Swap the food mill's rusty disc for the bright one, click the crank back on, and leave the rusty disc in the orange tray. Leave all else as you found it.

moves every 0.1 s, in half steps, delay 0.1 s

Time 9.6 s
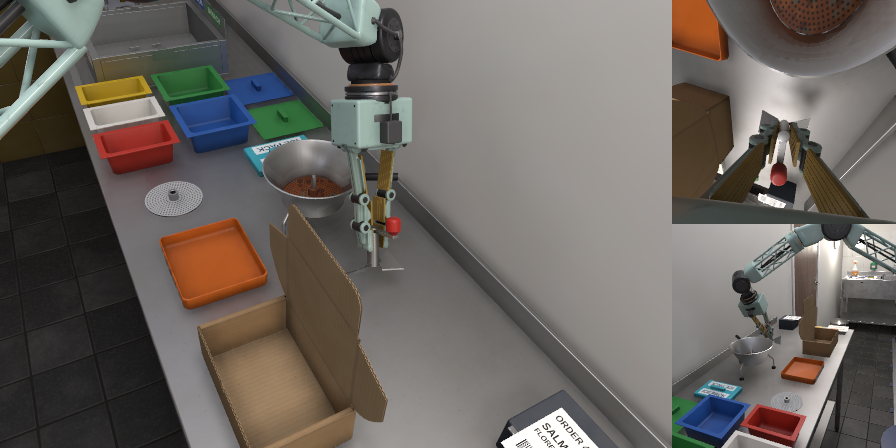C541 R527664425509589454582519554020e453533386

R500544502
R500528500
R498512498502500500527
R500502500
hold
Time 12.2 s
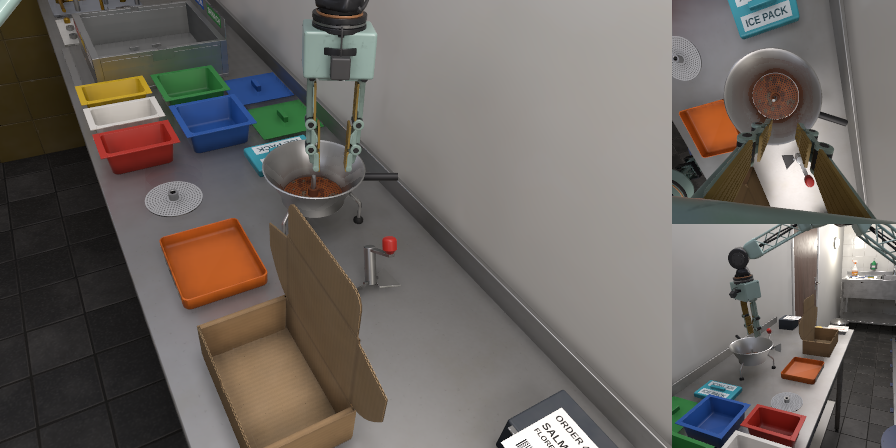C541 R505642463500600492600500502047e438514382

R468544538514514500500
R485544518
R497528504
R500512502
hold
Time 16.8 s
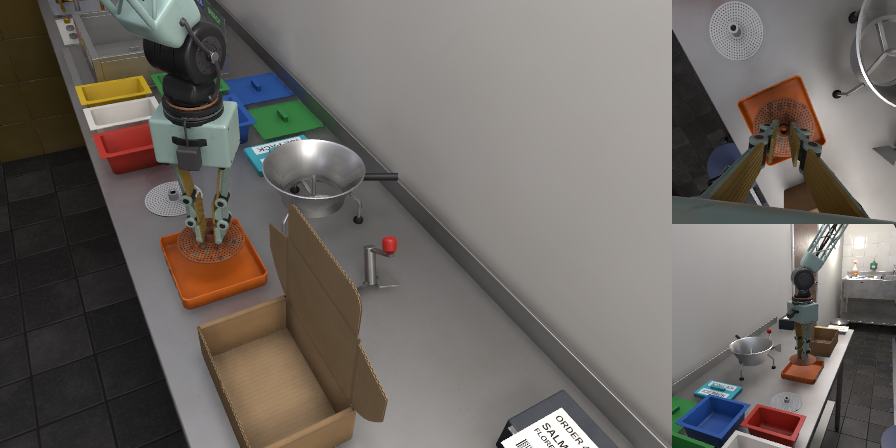C541 R453666429500600500600500493020e416488368

R500508500
hold
hold
R500512502
R500528502
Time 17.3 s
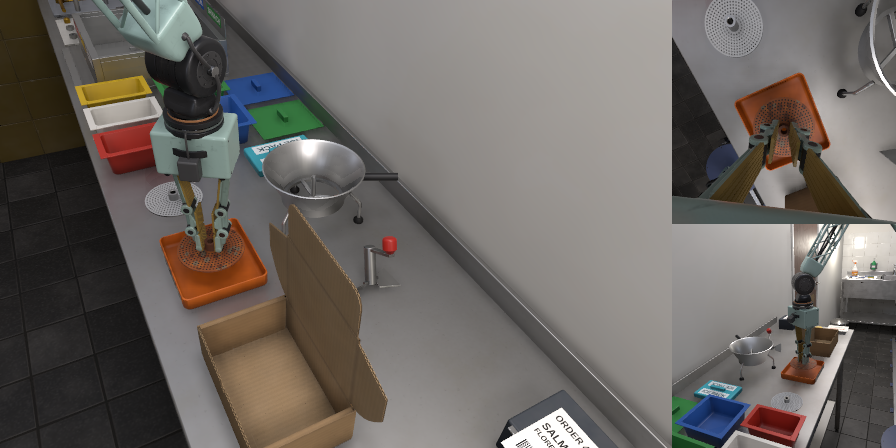C541 R453668429500600500600500493020e416490369

R502540502
R500540502
R500534500
R500528500
R500514500
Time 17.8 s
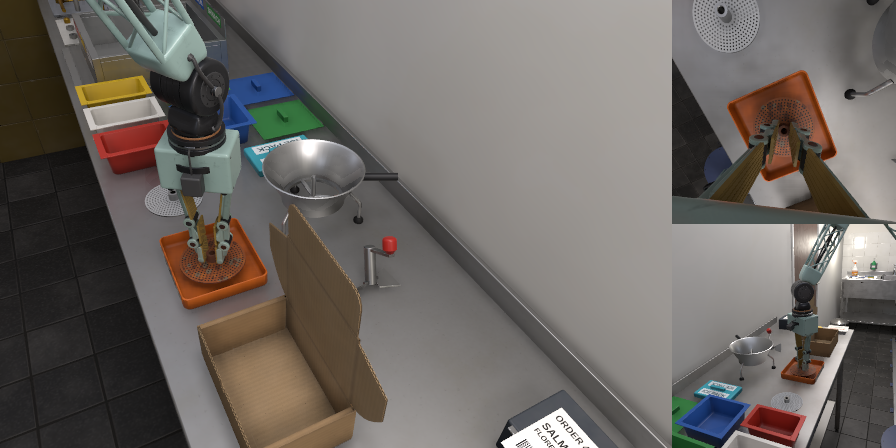C541 R453678430500600500600500493020e419495374

R500508500500500500527
hold
hold
hold
hold
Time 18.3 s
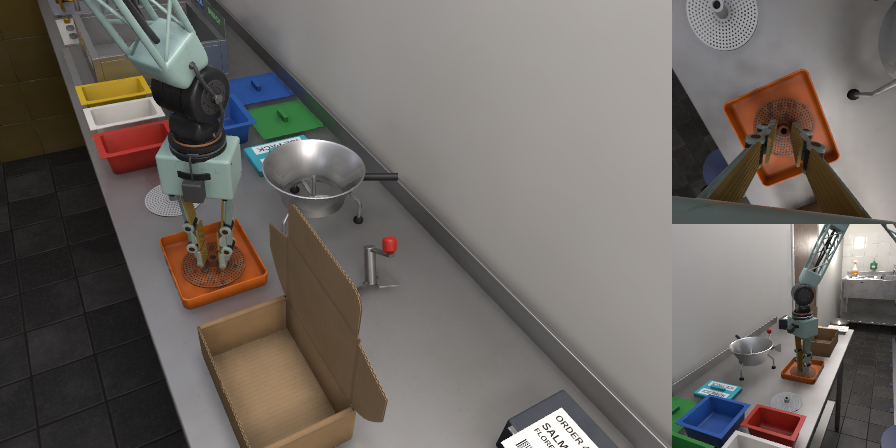C541 R453679430500600500600500493042e420496375

hold
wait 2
R500478500
R498454502
R490428515
R481426533
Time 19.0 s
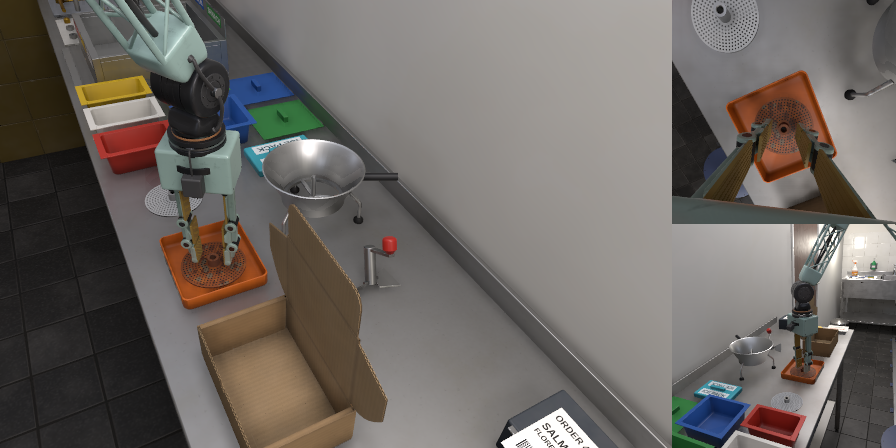C541 R453675430500600500600500493048e418493373

R465448559
R453476582
R445498595
R443502596
R443500596502500500500
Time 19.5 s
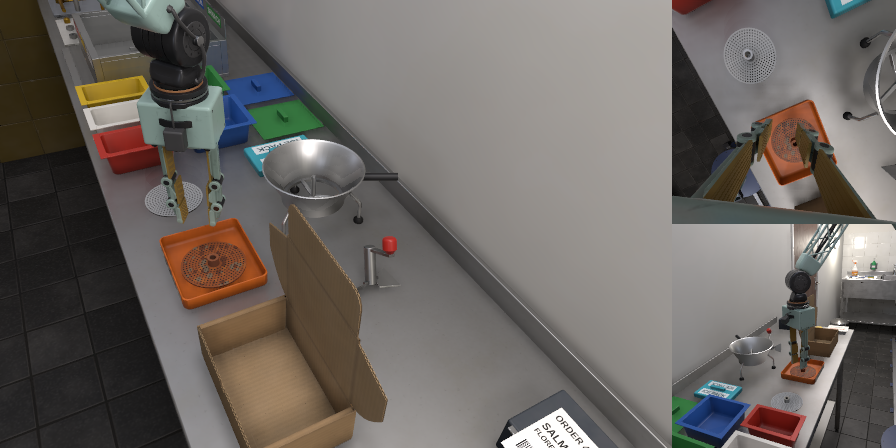C541 R442664448500600499600500493048e407493378

R443502596
R443500594
R445504593
R448516587
R456530574
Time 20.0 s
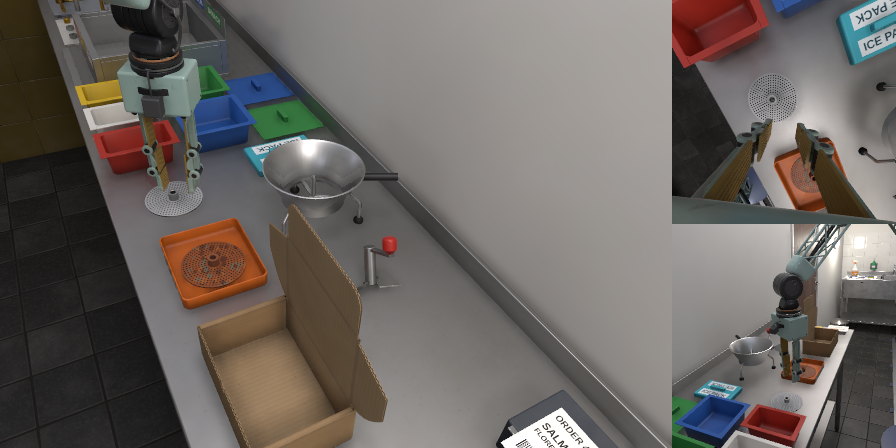C541 R428664472500600498600500493048e398502391

R472538548
R489538521
R497524504
R500510500
hold
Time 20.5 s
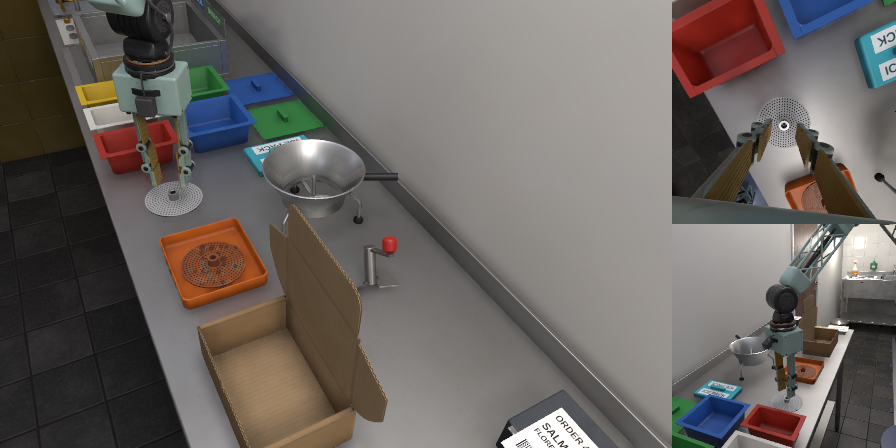C541 R423671480500600499600500493048e397508397

hold
R500520498
R500536498
R500546500
R500534500
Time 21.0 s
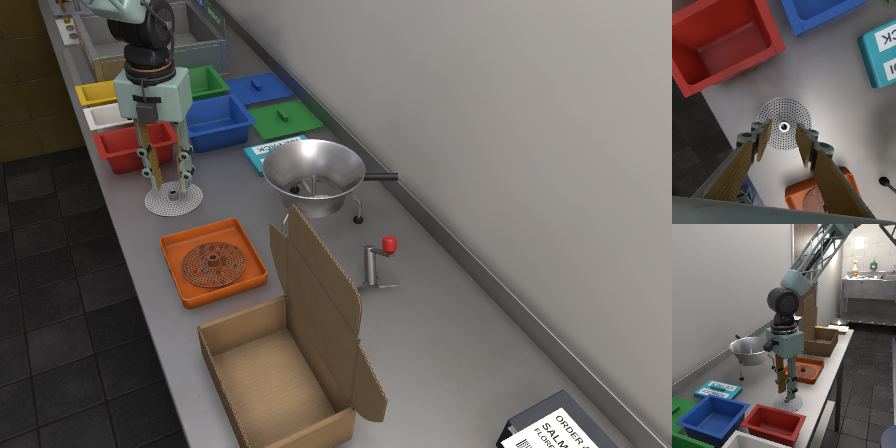C541 R423675480500600500600500493048e397509398

R498520500
R500508500
hold
R500500500500500500460
R500500500500500500460
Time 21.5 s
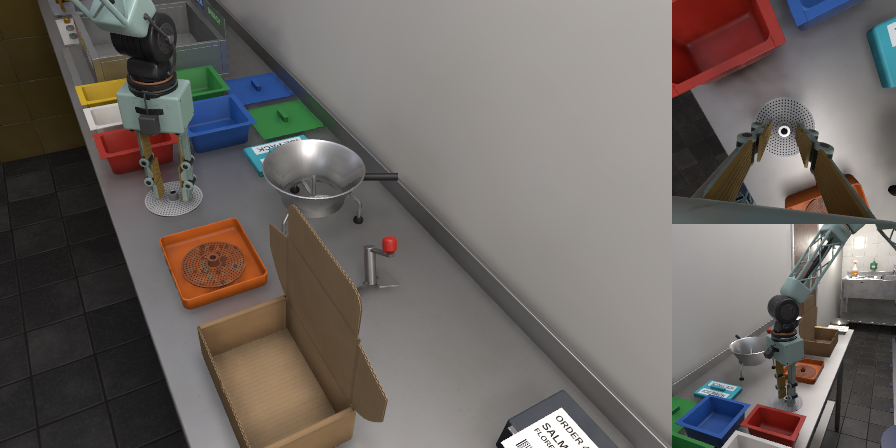C541 R423680480500600500600500493048e398512400

R500500500500500500460
R500500500500500500460
R500500500500500500471
hold
hold
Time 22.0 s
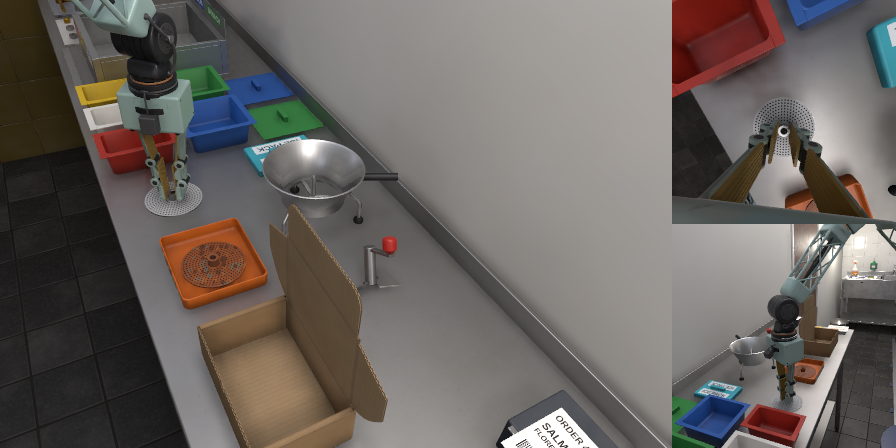C541 R423680480500600500600500493021e398512400

hold
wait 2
R500480500
R502458500
R509428497
R521412497
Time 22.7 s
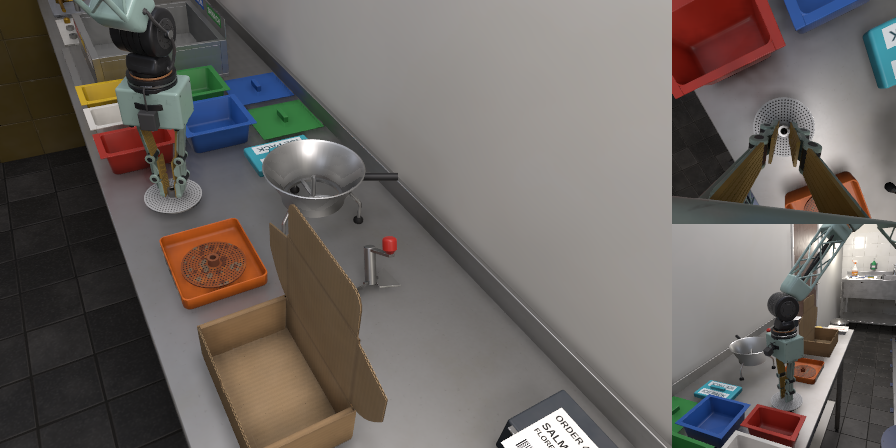C541 R423676480500600500600500493020e398510399

R544406493
R564410492
R578422490
R583426488
R587430487
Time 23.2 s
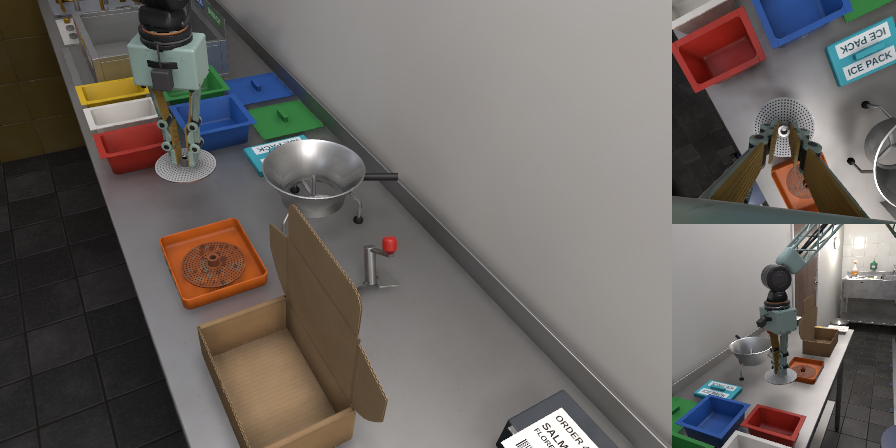C541 R435654478499600500600501493020e402500389

R591436488
R599456487
R606476484
R610496484
R612504485
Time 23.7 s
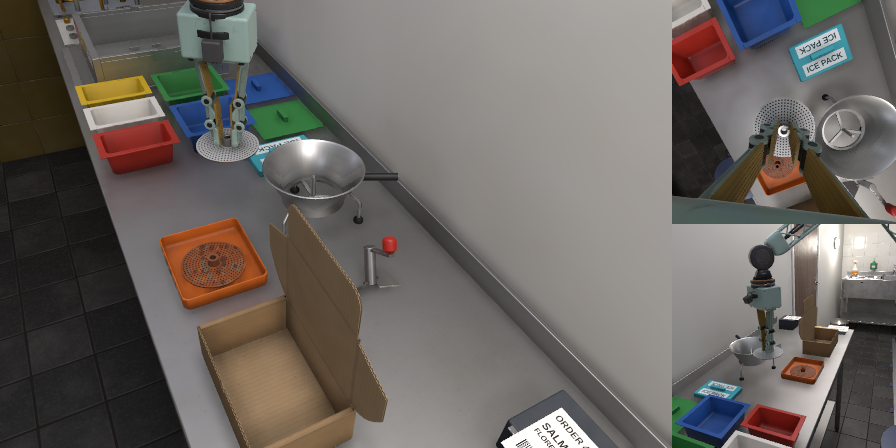C541 R462640475499600500600501493020e416501382

R612508485
R612508485
R608508484
R599506487
R577506487
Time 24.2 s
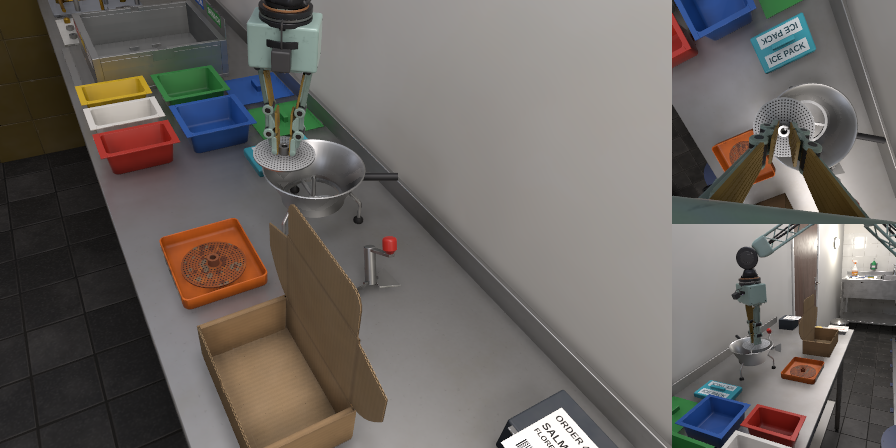C541 R487642471498600499600502493020e429508382

R552504492
R525502496
hold
R500498502
hold
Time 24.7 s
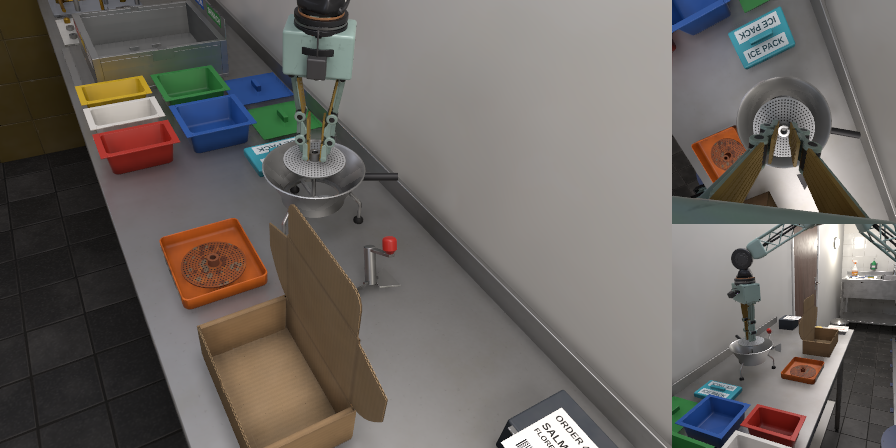C541 R500643469499600500600501493020e436512382

R500502500
R500518500
R500536500
R500546502
R498540500
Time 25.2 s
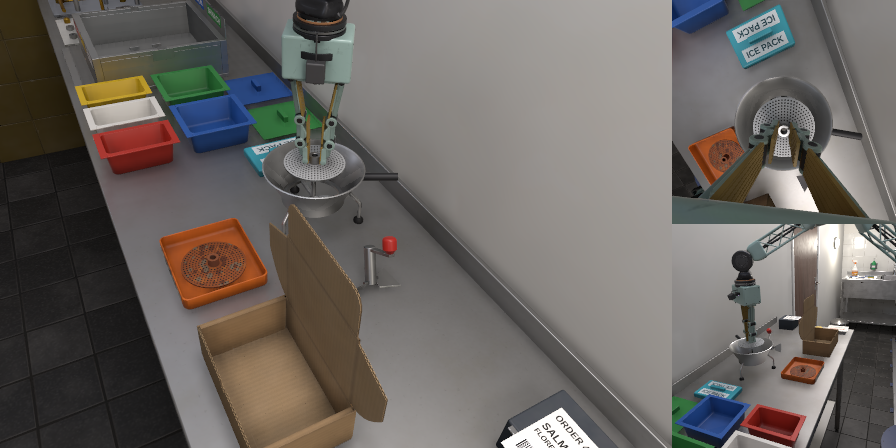C541 R500646469500600500600500493020e436513382

R500530500
R500524500
R500524500
R500528500
R500536500
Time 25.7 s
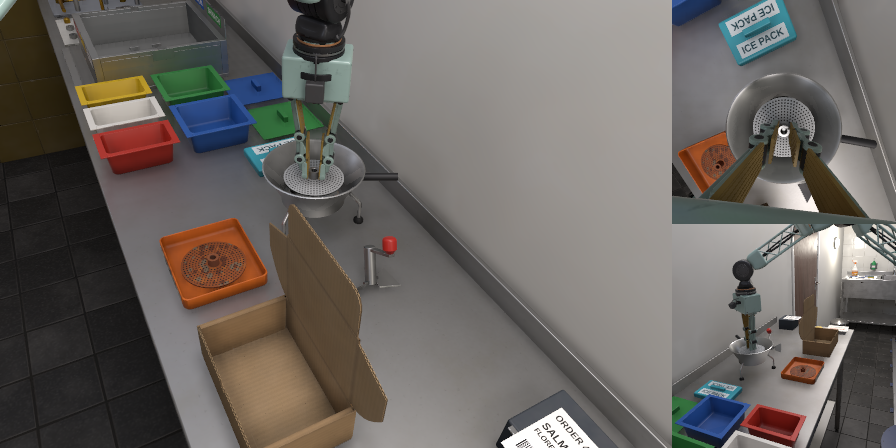C541 R500654469500600500600500493020e438517385

R500538500
R500538500
R500532500
R500520500
R500508500500500500527
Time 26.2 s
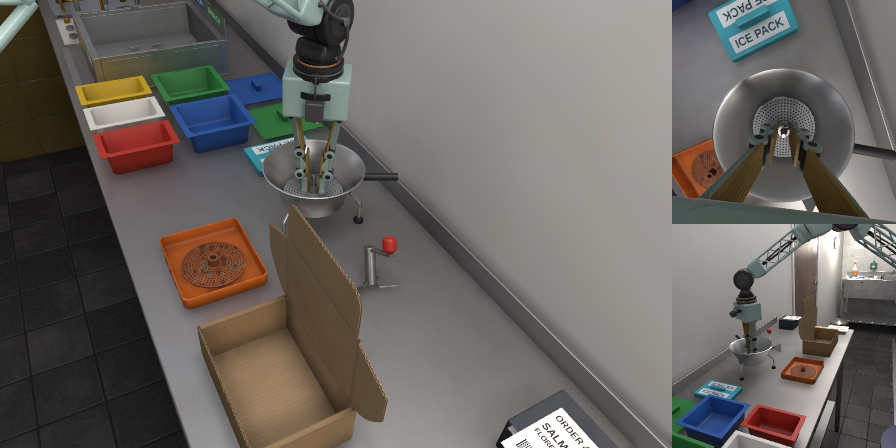C541 R500664470500600499600500493020e440521387

hold
hold
hold
hold
hold
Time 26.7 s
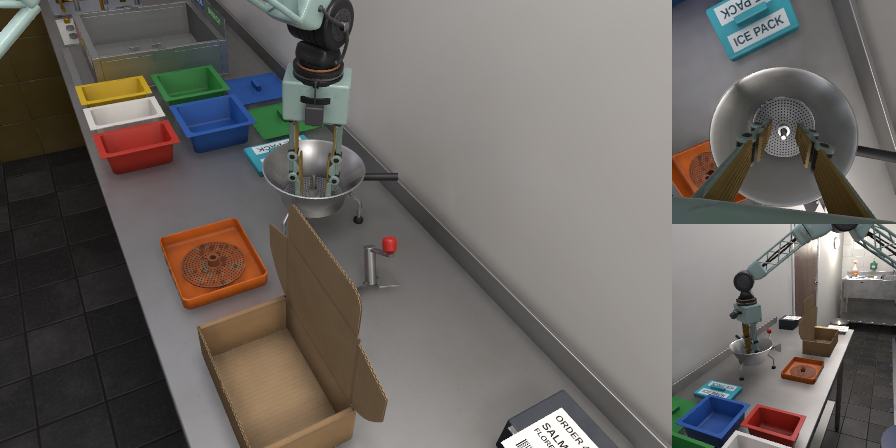C541 R500665470500600499600500493047e440522387

hold
hold
R500476500
R500450500
R500416498
R503404494500498500500
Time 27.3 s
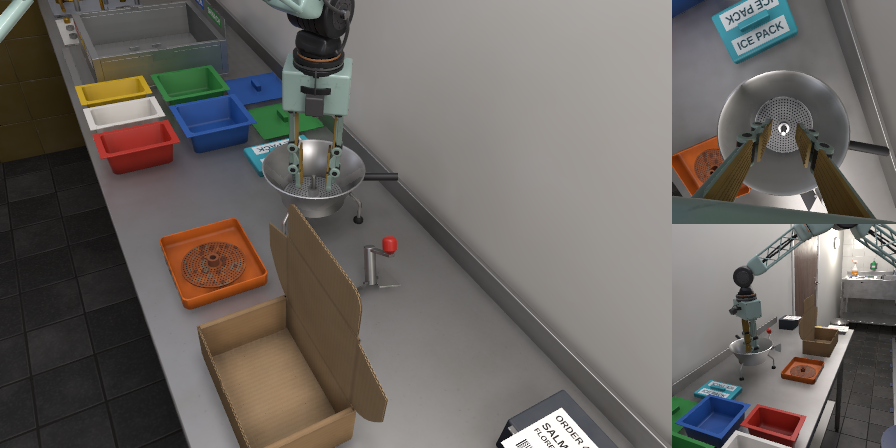C541 R500658470500600500600500493047e439519386

R515414480496492501500
R530434464490486502500
R544468452483478504500
R547488442477472505500
R550498441475468504500
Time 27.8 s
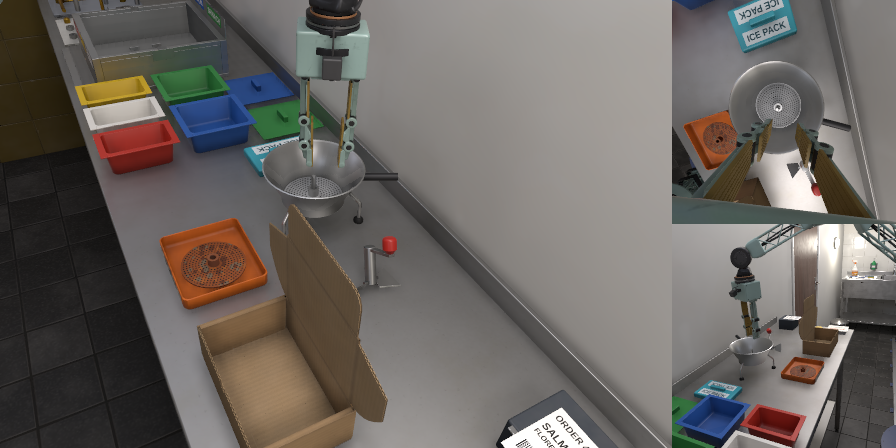C541 R506641462499600493600501505047e439513381

R551504441475468502500
R550506439475468502500
R550510439475468502500
R546524440473468502500
R539532441474468500500
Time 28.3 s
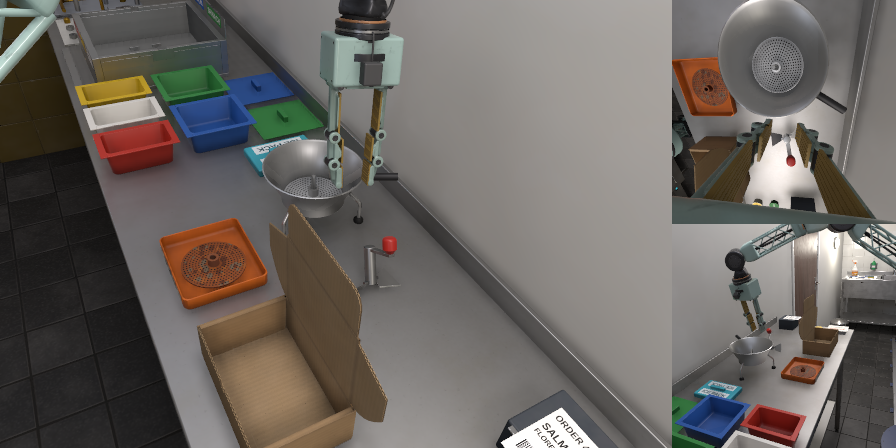C541 R520642445501596472593509534047e447523383

R531546446474468500500
R523556453476468500500
R514556464478472501500
R506546475482478499500
R504528486488486498500
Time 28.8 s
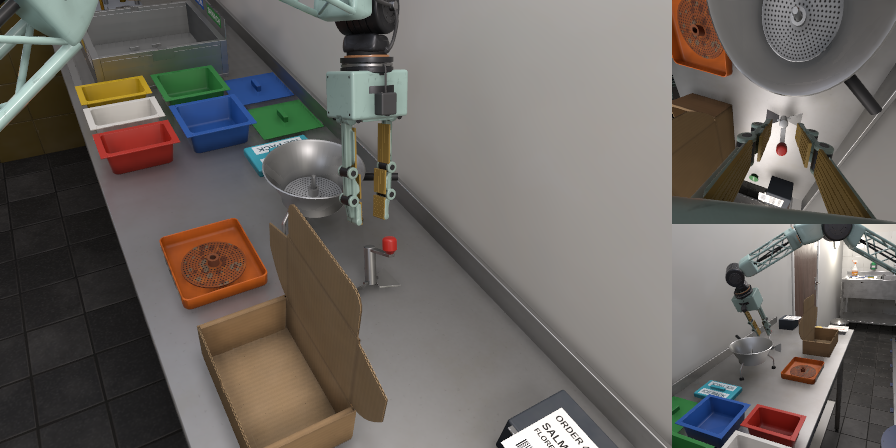C541 R525654434509590456582518554047e449531387

hold
hold
hold
R502522490
R503542478
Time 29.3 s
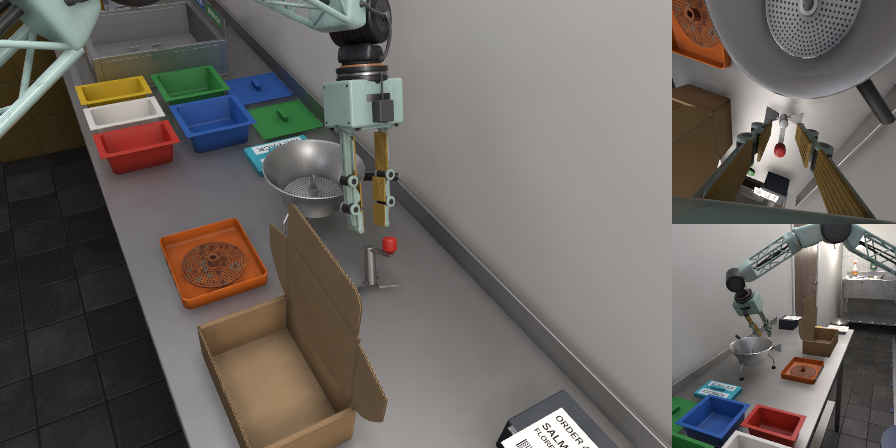C541 R525657433511588455581519556047e449532388

R507562469500502500500
R507562469
R506556473
R505540479
R502522486502500500500
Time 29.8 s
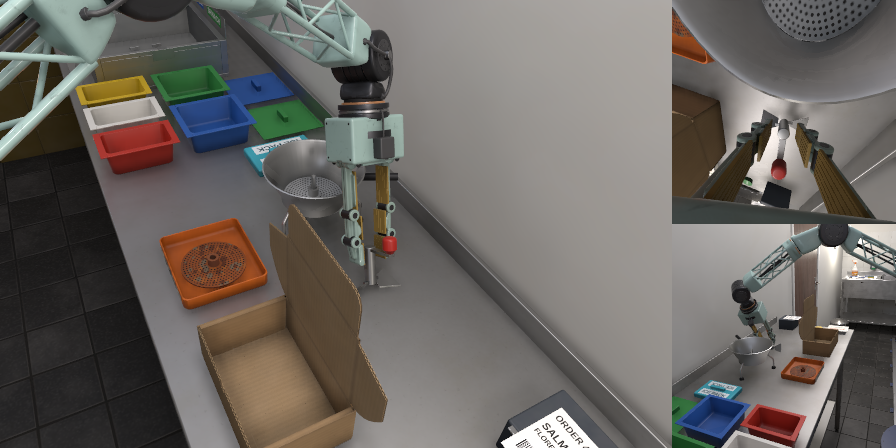C541 R527671426510588454581519555047e453536388

hold
hold
R500500502500500500460
R500500500500500500460
R500500500500500500460
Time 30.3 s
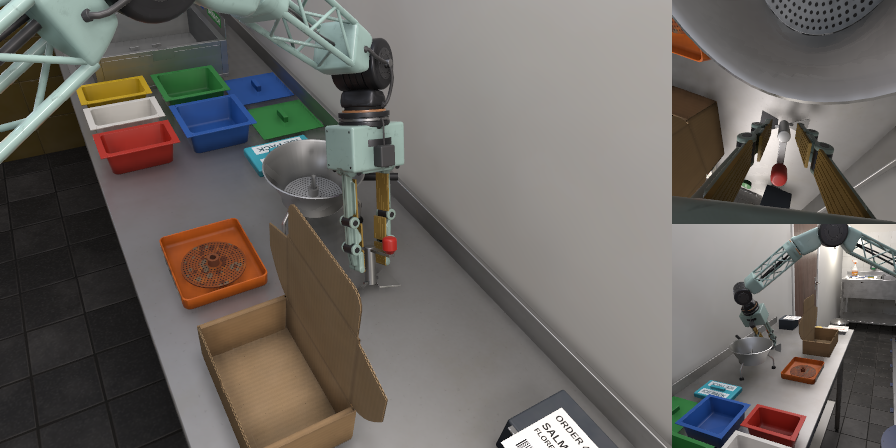C541 R527672426510589455581519555047e453536387

hold
R500500500500500500461
R500500500
hold
hold
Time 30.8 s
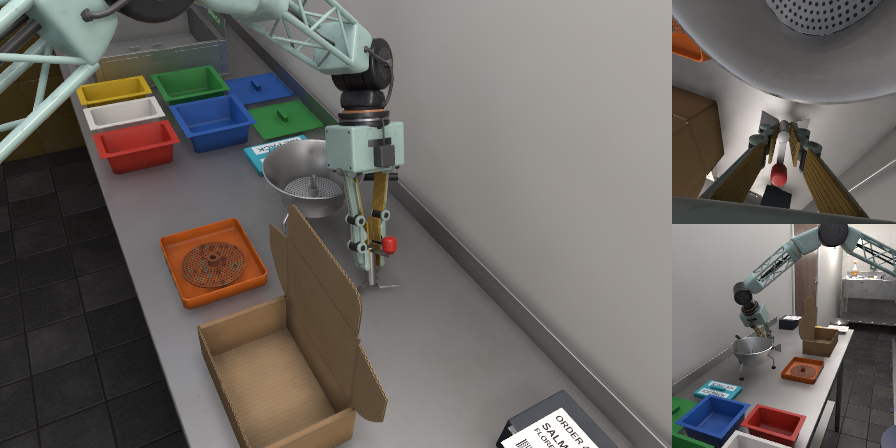C541 R527672425510589455581519555020e453535387

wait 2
R500480500
R500458498502504500500
R503426496510514500500
R505408493516524498500
R503394490521530497500
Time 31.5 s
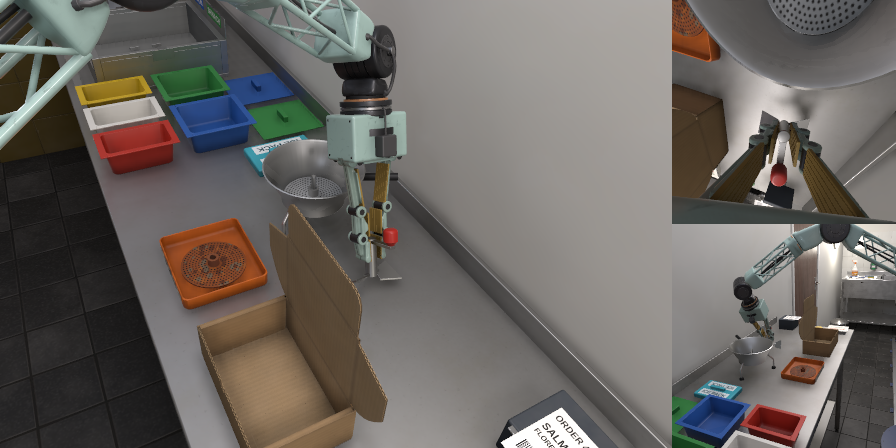C541 R527664425509590456584517552020e452530384

R503392492523532497500
R500390498522532499500
R493394509522530499500
R479406531518528499500
R465420555516526498500
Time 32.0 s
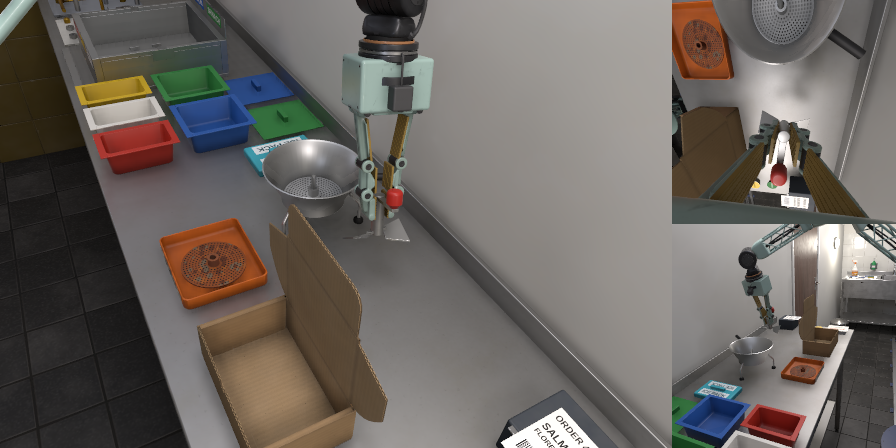C541 R527635425502597476596506528020e448508367

R454448578514524498500
R446472589514522500500
R443490594514520498500
R442496598514520498500
R440498598516520498500
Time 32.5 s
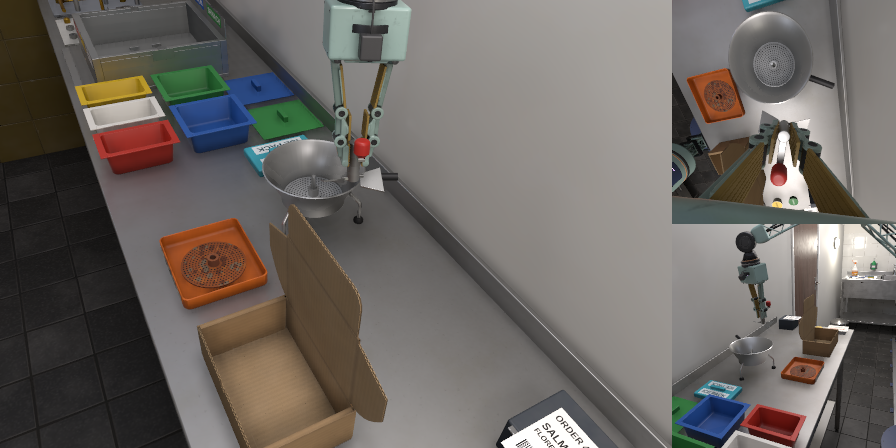C541 R515625443500599486599502510020e441505370

R443502596516518498500
R446512589516518500500
R456524578514516500500
R470536550
R486538522
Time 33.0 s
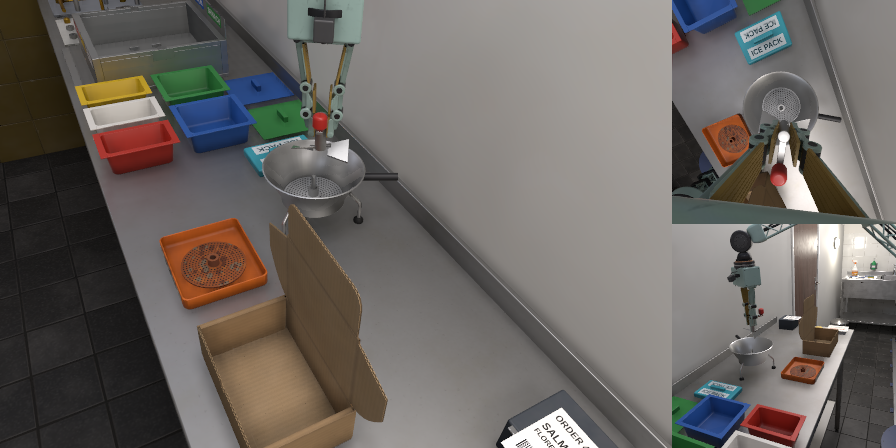C541 R500628468500600498600500493020e434508379

R497526506504500501500
hold
hold
hold
R500524498
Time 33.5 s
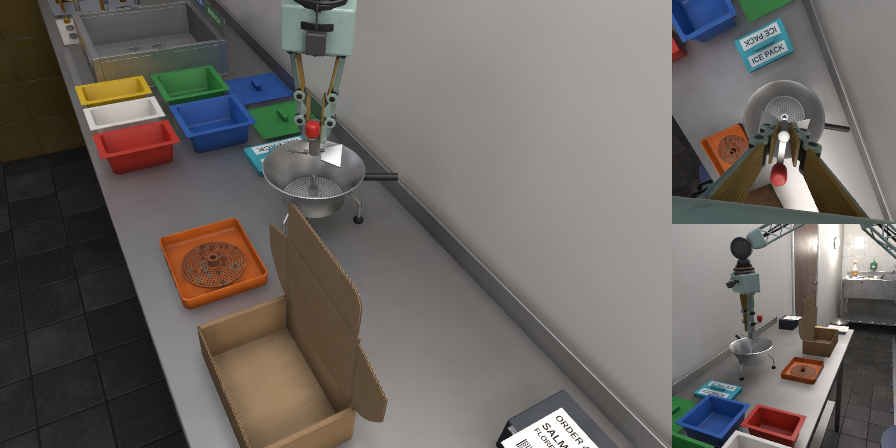C541 R499632470500600500600500492020e434509379

R500548498
R502564500
R500558500
R500546500
R500534500
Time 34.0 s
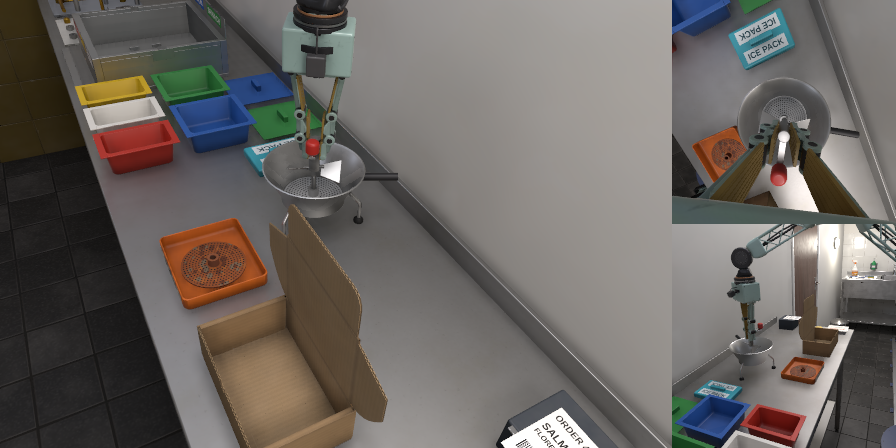C541 R499645470499600500600501492020e436513382

R500530500
R500532500
R500534500
R498530500
R500526500
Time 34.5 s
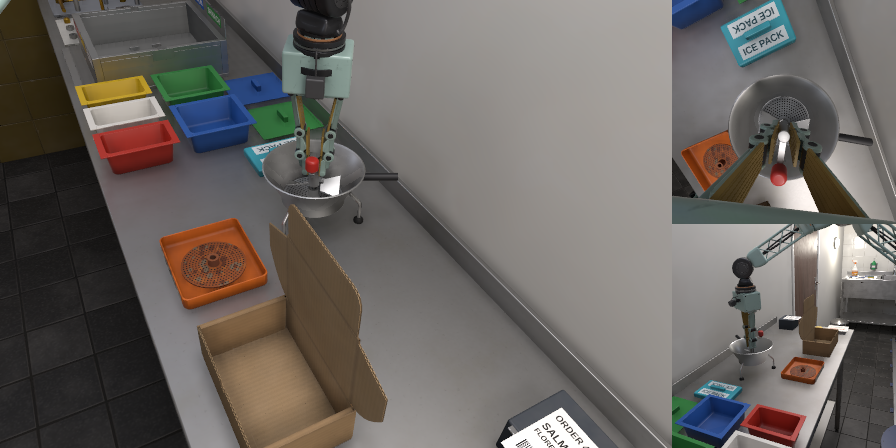C541 R499653470499600500600501492020e438516384

R500528500
R500536500
R500544500
R500544500
hold
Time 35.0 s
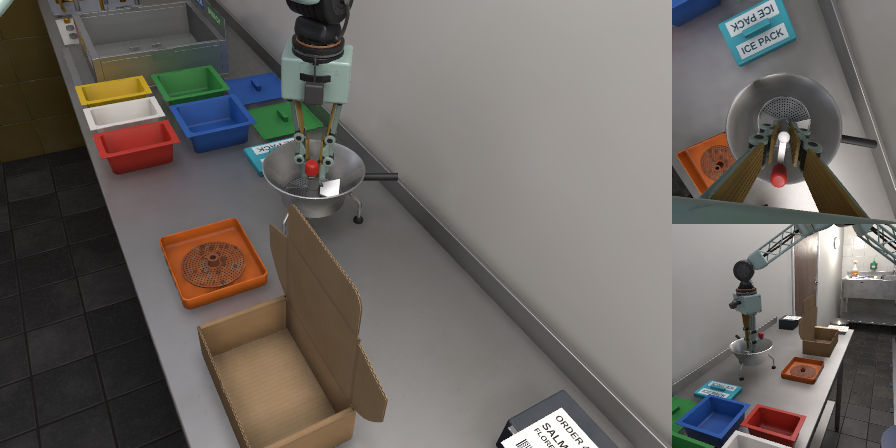C541 R499654470500600501600500492020e438517384

hold
R500522500
R500506500
R500498500
R500492500
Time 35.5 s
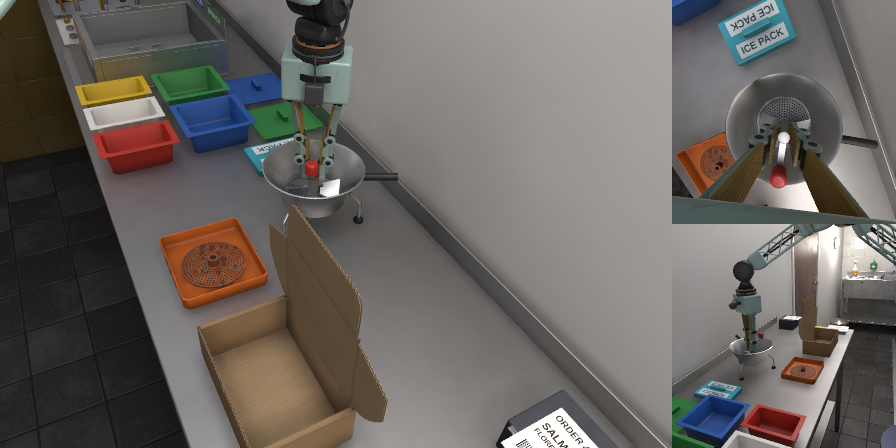C541 R499654470500600500600500492020e438517384

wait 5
R500494500
R500498500500500500529
hold
hold
hold
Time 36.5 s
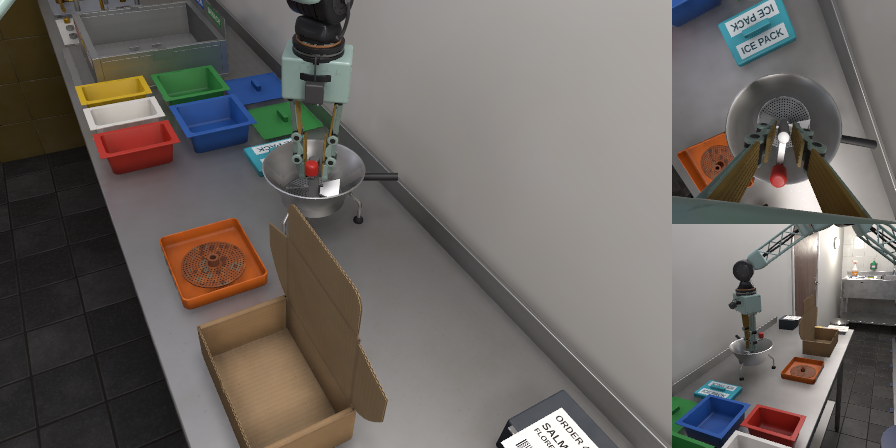C541 R500654470500600500600500492037e438516384

hold
hold
R500498500
R500478500
R500454500500500500540
R500424500500500500540
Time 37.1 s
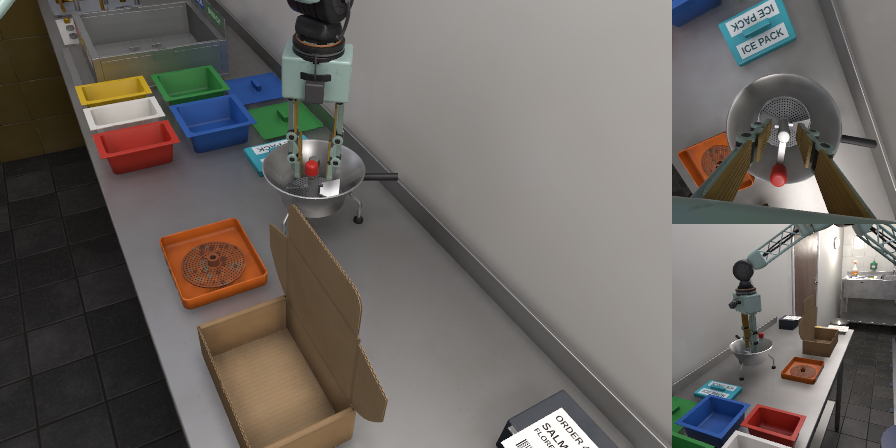C541 R500651470500600500600500492049e437515383

R500406500500500500540
R500394500500500500540
R498390500500500500540
R500396500498500502540
R500404500498500502540
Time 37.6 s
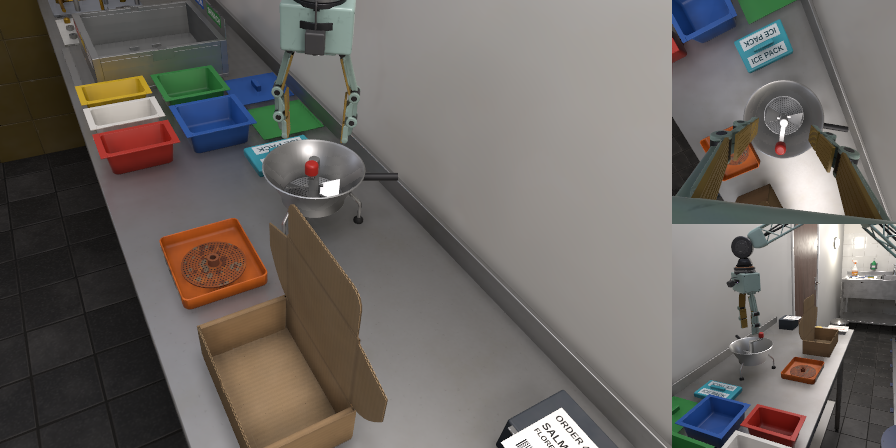C541 R499626470501600501600500492114e433505377

R502428500498500502540
R500448500500500500540
R500476500
R500494500
R502504502498500502500
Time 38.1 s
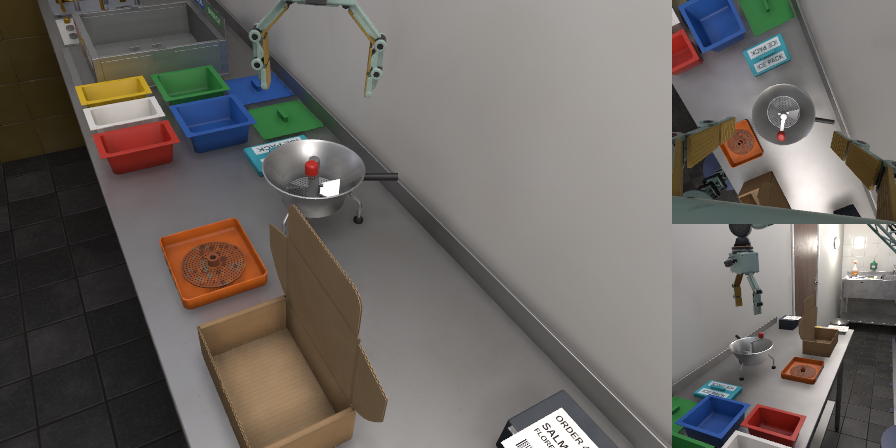C541 R499611469500600501600500492175e431503375

hold
R500500500
hold
hold
hold
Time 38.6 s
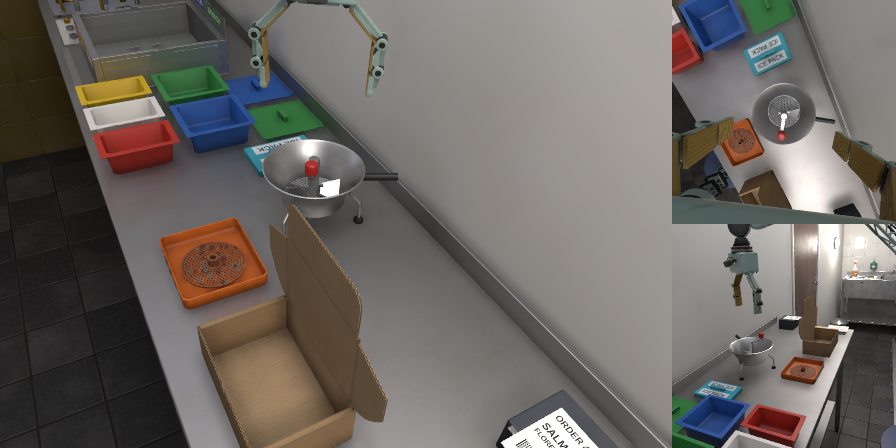C541 R499612470500600500600500492175e432504376

hold
hold
hold
hold
hold
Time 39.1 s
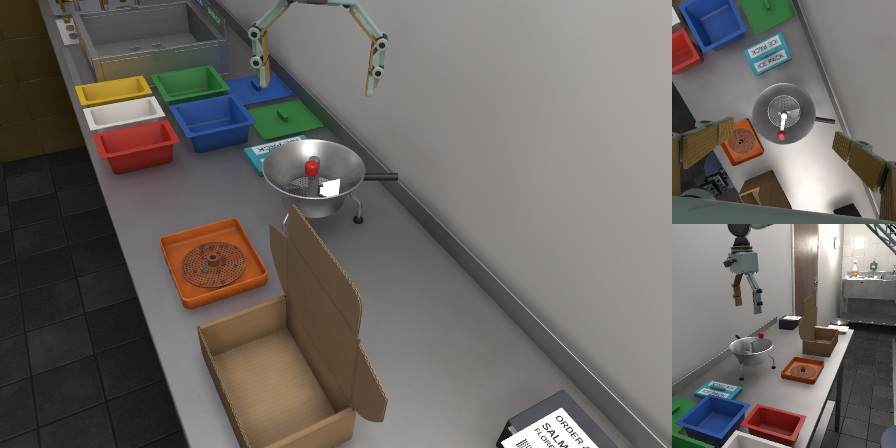C541 R500612470500600500600500492175e432504376

hold
hold
hold
hold
hold
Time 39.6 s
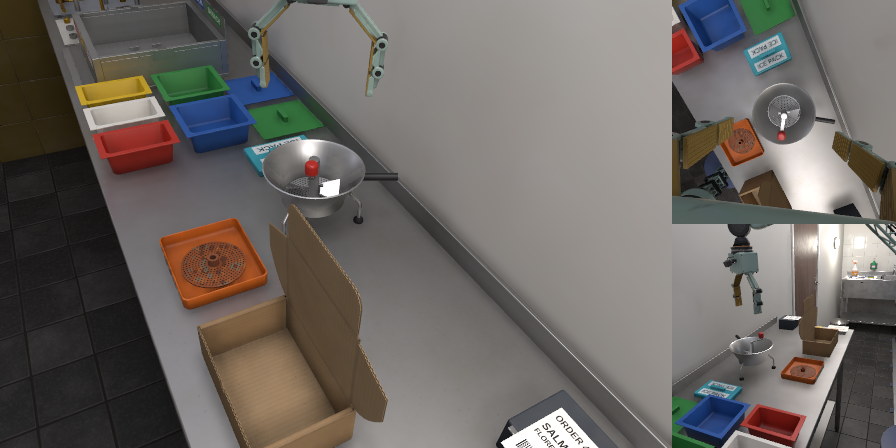C541 R500612470500600500600500492175e432504376

done
